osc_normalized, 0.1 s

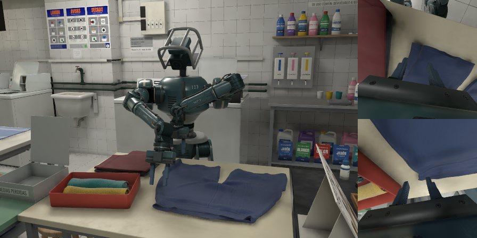R 693 -126 896, 39 -12 -91, 29 96 0, 44. L 334 -44 904, 0 0 -100, 32 95 0, 49. Base. Camera 1827 -70 1397, -98 2 -22, 3 100 -2

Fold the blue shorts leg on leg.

[-0.005, 0.008, -0.050, -0.011, -0.016, 0.072, 0.23, -0.029, -0.010, -0.058, -0.002, -0.001, -0.006, 0.10, 0.000, 0.000, 0.000]
